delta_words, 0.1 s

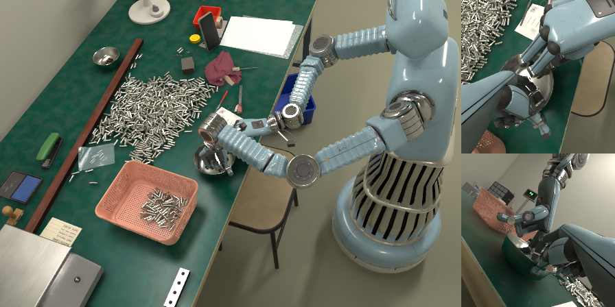R -112 1192 861, -47 87 -11, -85 -48 -20, 0, tips 16 77 124, 25 92 125, 7 96 125, -10 64 58, -22 63 51. L -132 1183 769, 36 75 -55, 41 -66 -63, 57, tips 16 -53 128, 26 -126 127, 7 -126 127, -9 -63 72, -20 -61 62. Camera 1996, -8 81 58, 100 10 0

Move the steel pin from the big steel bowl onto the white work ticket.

R right 0 tipaway 0t501505498i499496499m499491495r500501500l501500500 L left 1 up 2 away 1 tipaway 0 close 1t500501500i500501500m500500500r500499500l501500500
